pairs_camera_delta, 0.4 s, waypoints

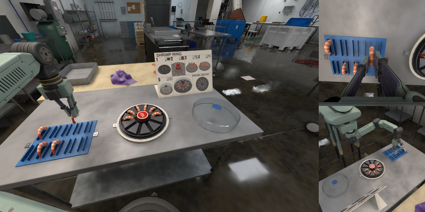R -394 27 512, 0 78 63, 97 -16 20, 12. Base. Camera 1313, 0 -78 -63

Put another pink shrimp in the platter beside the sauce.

position x=+151 y=-9 z=+6 rotation rx=+0.0 ry=-16.3 rz=-13.3 grip=-5
